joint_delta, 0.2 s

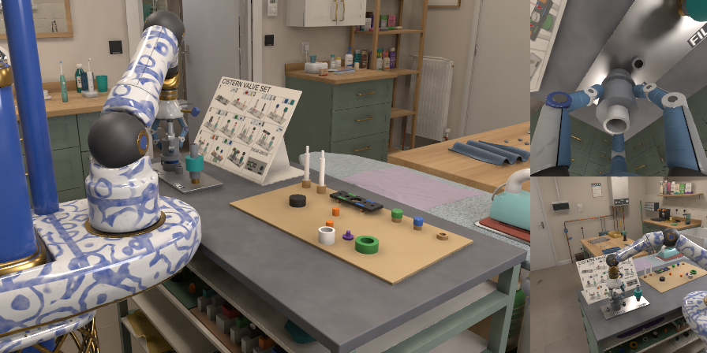R joints -42 50 26 70 -21 63 -121, 381 487 88, 1 2 -100, -99 -16 -1, 47, tips 0 -32 146, 26 15 146, -29 16 146. Torso joints 585. Base. Camera -250 -947 503, 54 78 -32, 82 -57 0

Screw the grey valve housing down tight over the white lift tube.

R501502499506499491501485t500516495i480489492m521488491
